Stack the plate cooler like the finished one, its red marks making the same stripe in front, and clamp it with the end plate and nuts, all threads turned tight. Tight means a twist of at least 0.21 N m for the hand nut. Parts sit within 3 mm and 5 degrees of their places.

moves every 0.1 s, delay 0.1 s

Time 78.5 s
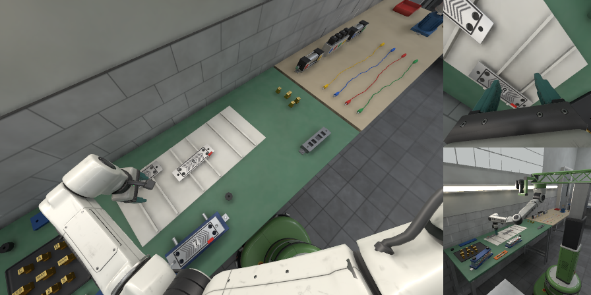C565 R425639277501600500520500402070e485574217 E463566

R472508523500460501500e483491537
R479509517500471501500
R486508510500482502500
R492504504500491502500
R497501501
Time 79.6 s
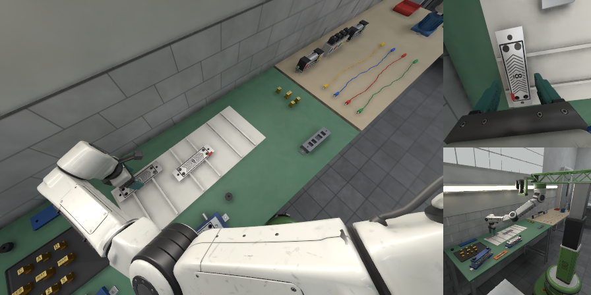C565 R413643286500600500569500427070e478571236 E463566

R500518500500500500474
R500515500500500500500
R500510500
R500505500
hold
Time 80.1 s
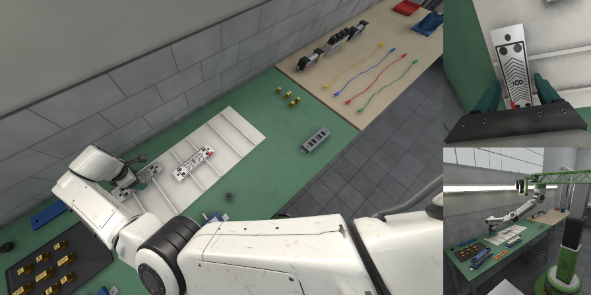C565 R413651286500600500568500426070e479572239 E463566

hold
hold
hold
hold
hold
R500493500
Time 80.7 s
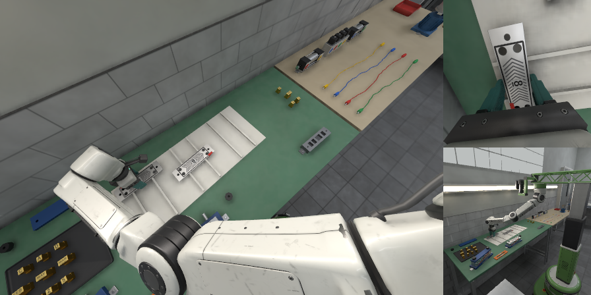C565 R413651286500600500568500426053e479572239 E463566

R501484499500501500500
R504470496500506500500
R509460492500513500500e500494474
R518458485500525500500e504495463
R526463477500538500500e509497457
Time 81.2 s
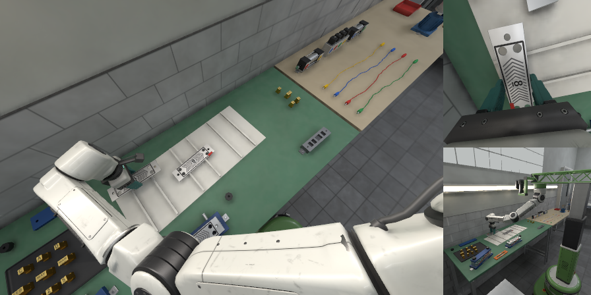C565 R416638284499600500557501418053e479571232 E463566

R534476472500547499500e515500454
R537487469499552499500e519500454
R539496468499555499500e521500455
R538499467500556499500e523497456
R538500467500555499500e524494457
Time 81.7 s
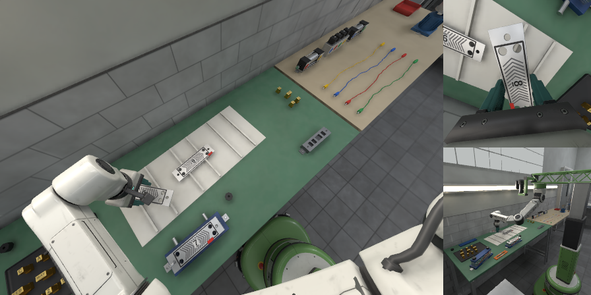C565 R434629269499600500473500404053e487571208 E463566

R538499468500555500500e524490458
R539500468499555500500e524486459
R538500467499555499500
R538500467499555499500
R538500467500555499500
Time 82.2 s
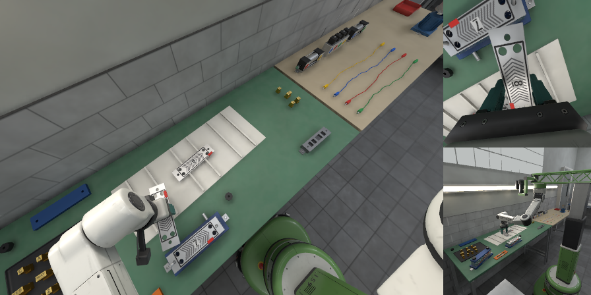C565 R454629252499600500405499470053e500565187 E463566

R538499468500555499500
R538499468500554500500
R535500471500550500500
R531500474500544500500
R522499481500533499500
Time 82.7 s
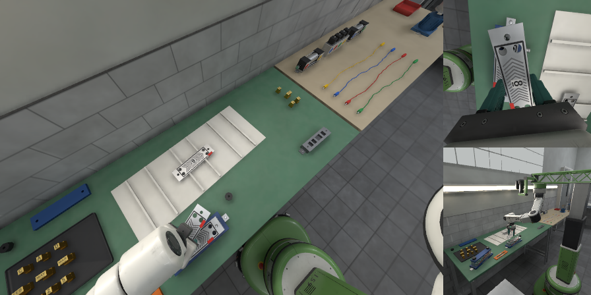C565 R473629236499600500420499560053e515552169 E463566

R514499488500521499500
R507500495500510500500
R502500498500503500500
hold
hold
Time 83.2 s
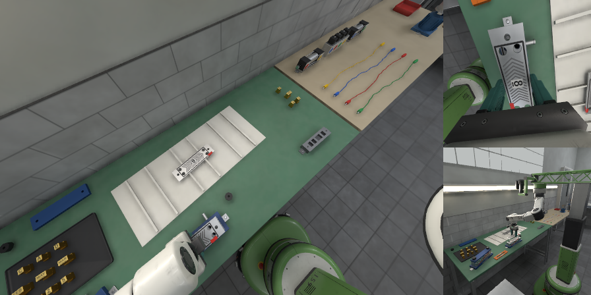C565 R478629232500600500439500579053e520546164 E463566

hold
R500500500
R500502500500499500500
R500504500
R500505500
R500505500
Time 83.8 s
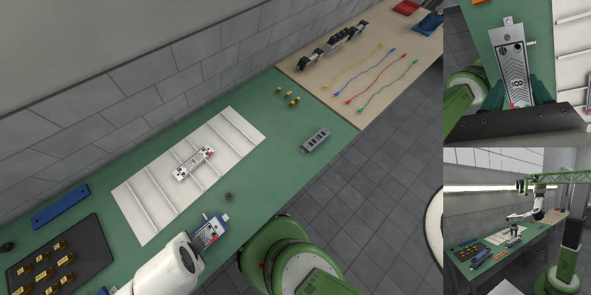C565 R478630231500600500438500579053e519546165 E463566

R501505501
R501505501
R500505500
R500506500
R500506500
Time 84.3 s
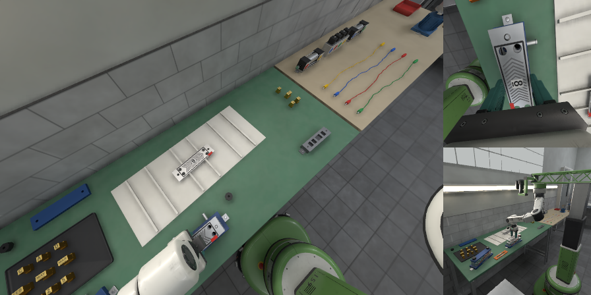C565 R478634232500600500438500579053e520548165 E463566

R500505500
R500505500
R500505500
R500505500
R500503500
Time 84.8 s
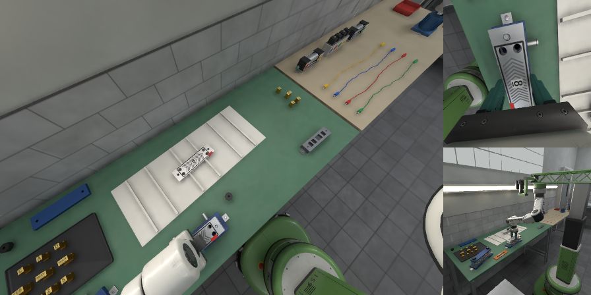C565 R478637232500600500438500579053e520550166 E463566

hold
hold
R500504500
R500508500
R500510500
R500510500500501500513
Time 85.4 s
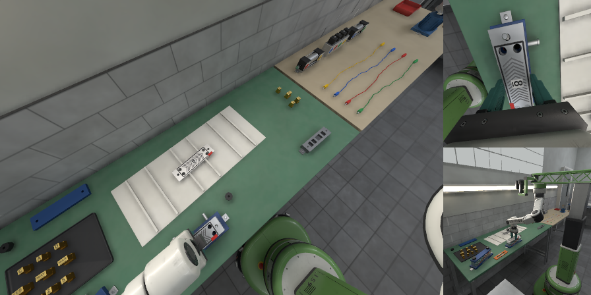C565 R478639232500600500438500579053e519551166 E463566

R501506500
hold
hold
R500500500
hold
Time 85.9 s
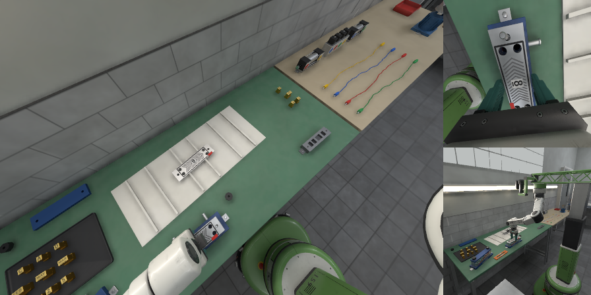C565 R478642232500600500439500579063e519552167 E463566

hold
hold
R500493500500500500504
R500488501
R499487505
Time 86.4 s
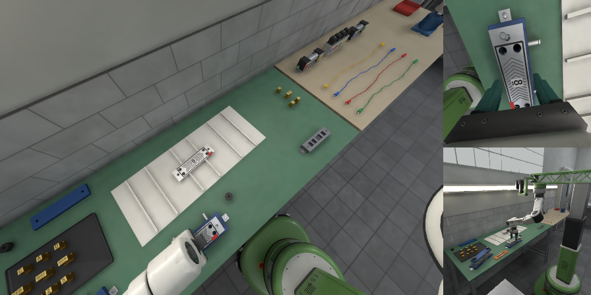C565 R478640232500600500439500579066e519552167 E463566

R498490512500499500500
R497494525
R496498538500498500500
R494500550500498500500
R493500557500498500500
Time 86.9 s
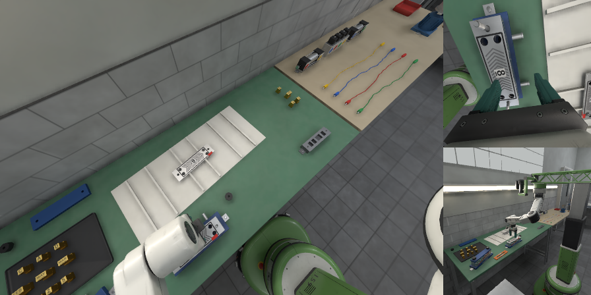C565 R476637244500600500437500578070e512553171 E463566

R493500560500498500500
R492500560500497501500
R492500560500497501500
R493500561500498500500
R493500561500498500500
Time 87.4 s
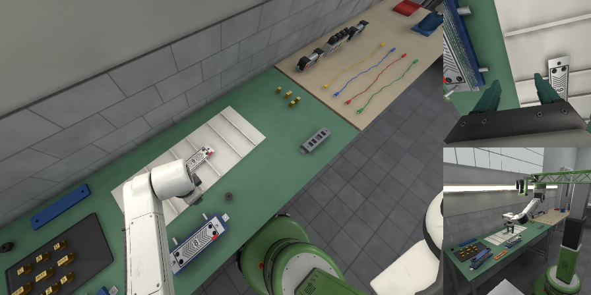C565 R472637275500600500434500575070e493564193 E463566

R493501559500498500500
R494507554500498500500
R494512546501498501500
R496513533
R497510519501499501500
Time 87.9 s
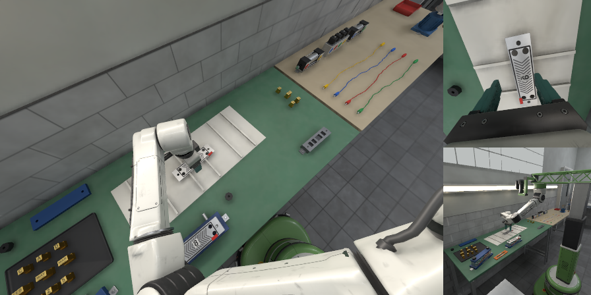C565 R469640303500600500431500573070e481570221 E463566

R499506508
R499502503
R499500500500500500500
hold
hold
